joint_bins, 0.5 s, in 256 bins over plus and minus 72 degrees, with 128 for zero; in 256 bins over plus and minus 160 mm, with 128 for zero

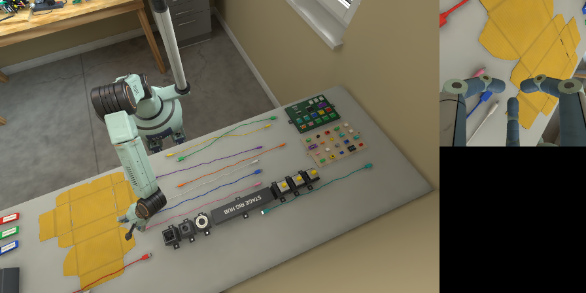R joints 5 36 93 135 -57 4, 500 -191 100, -10 -59 -80, -91 -26 31, 25, tips 0 -21 133, 18 10 133, -17 10 133. Torso joints 282. Base. Camera 753 149 1019, -42 12 -90, 36 93 -4

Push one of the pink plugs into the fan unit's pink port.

128 128 128 128 128 128 45 128 128 128 128 128 128 128 128 128 128 137 161 130
